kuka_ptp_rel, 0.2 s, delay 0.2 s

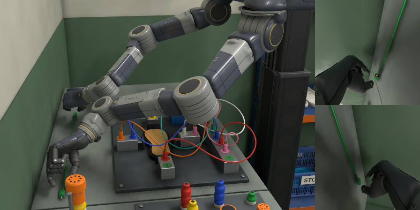R joints 5 68 -102 52 15 -85 54, 642 -170 35, 6 -77 -64, 99 -1 10, 11, tips 15 29 125, 15 65 126, 7 44 74, -10 40 66, -22 39 59. L joints 32 64 -99 63 2 -72 44, 651 332 36, 8 76 -64, -99 2 -10, 11, tips 14 -28 125, 15 -66 125, 6 -43 74, -10 -40 66, -22 -39 60. Torso joints 591. Base. Camera 525 1190 593, -14 -92 -38, -99 15 0

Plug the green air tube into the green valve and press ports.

R: PTP_REL {A1 -1.11, A2 -1.00, A3 -0.42, A4 -2.46, A5 0.29, A6 1.35, A7 1.26}
R: GRIP(8.2)
R: SET_thumb({thumb_x -0.1, thumb_y 1.9, thumb_z 0.0})
R: SET_index({index_x -0.1, index_y -1.7, index_z 0.0})
L: PTP_REL {A1 -0.72, A2 -1.38, A3 -0.41, A4 -2.12, A5 -1.16, A6 1.29, A7 1.25}
L: GRIP(4.7)
L: SET_thumb({thumb_x 0.9, thumb_y -7.4, thumb_z -2.0})
L: SET_index({index_x 0.1, index_y 7.0, index_z -1.8})
L: SET_middle({middle_x 0.0, middle_y 0.1, middle_z -1.1})
L: SET_ring({ring_x 0.0, ring_y 0.0, ring_z -1.0})
L: SET_little({little_x -0.1, little_y 0.0, little_z -1.0})
